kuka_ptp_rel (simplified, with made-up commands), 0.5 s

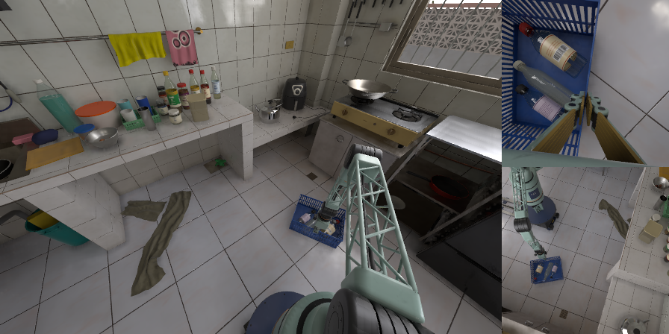R joints 30 94 86 -3 -3 92, 640 -357 149, 4 -2 -100, -87 50 -5, 4. Torso joints 16. Base. Head -4 44. Camera 62 204 1450, 72 -5 -69, -7 -100 0

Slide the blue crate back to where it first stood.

PTP_REL {A1 0.07, A2 0.22, A3 -3.02, A4 -6.31, A5 2.79, A6 6.24}
GRIP(0.3)
